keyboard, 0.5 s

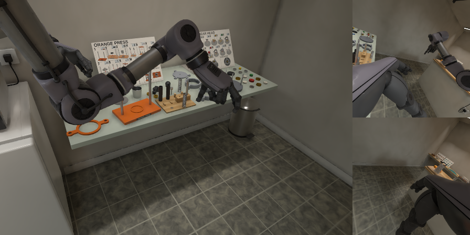R 146 350 576, 10 99 7, 90 -6 -43, 96, tips 15 -12 123, 26 105 124, 5 106 125, -11 40 67, -27 38 60. L -353 340 728, 31 44 -84, -93 -6 -37, 96, tips 15 12 123, 26 -105 124, 5 -106 125, -16 -106 122, -40 -102 103. Base. Camera 1479, 3 58 81, 100 -6 0

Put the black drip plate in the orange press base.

B 27 -48 14.6
